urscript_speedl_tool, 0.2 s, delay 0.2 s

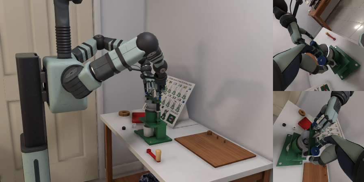R 114 363 1341, -1 100 -1, 17 1 98, 40, tips 13 13 104, 20 67 105, 6 65 105, -8 34 51. L 65 363 1450, 0 100 1, -41 -1 91, 40, tips 12 -13 105, 20 -65 105, 5 -65 105, -8 -35 50. Base. Camera 609, 0 24 97, 100 0 0

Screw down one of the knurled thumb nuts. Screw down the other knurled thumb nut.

speedl(in_tool([-0.003, -0.003, 0.002, -0.02, 0.02, -2.11]), a=5) # right
rq_move(154) # right
set_thumb([0.001, 0.025, 0.000]) # right
set_index([0.001, -0.024, 0.000]) # right
set_middle([-0.005, -0.027, 0.000]) # right
set_ring([0.000, 0.000, 0.000]) # right
speedl(in_tool([0.000, 0.000, 0.000, -0.04, 0.01, -2.11]), a=5) # left
rq_move(157) # left
set_thumb([0.001, -0.028, 0.000]) # left
set_index([0.000, 0.027, 0.000]) # left
set_middle([0.000, 0.021, 0.000]) # left
set_ring([0.000, 0.000, 0.011]) # left
set_base([0.000, 0.000, 0.00])
